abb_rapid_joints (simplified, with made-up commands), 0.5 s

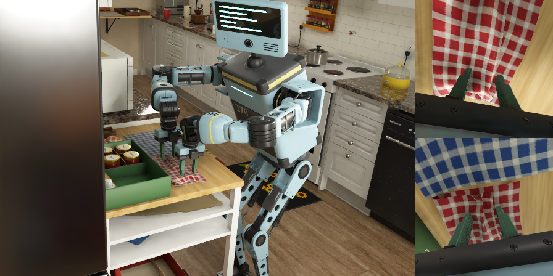R joints 114 23 -100 98 -92 76 -14, 481 -55 24, 1 7 -100, -100 1 -1, 44. L joints 114 32 -100 104 88 -76 -19, 475 113 24, 0 -7 -100, -100 2 0, 45. Torso joints 424. Base. Camera 1272 1506 848, -49 -78 -39, -86 51 6
T_ROB_R: MoveAbsJ [113.9,22.9,-100.1,98.4,-91.7,75.9,-13.8], v10, fine, tool0;
T_ROB_R: g_MoveTo 43.6;
T_ROB_L: MoveAbsJ [113.7,32.4,-100.0,104.3,87.8,-76.5,-19.4], v10, fine, tool0;
T_ROB_L: g_MoveTo 44.8;
Set_torso [424.3];
Set_base [0.0,0.0,0.0];

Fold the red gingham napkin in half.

T_ROB_R: MoveAbsJ [113.2,22.8,-100.5,98.1,-92.4,75.4,-13.9], v20, fine, tool0;
T_ROB_L: MoveAbsJ [112.9,32.5,-100.2,104.3,86.9,-75.8,-19.2], v20, fine, tool0;
Set_base [0.0,0.1,0.0];
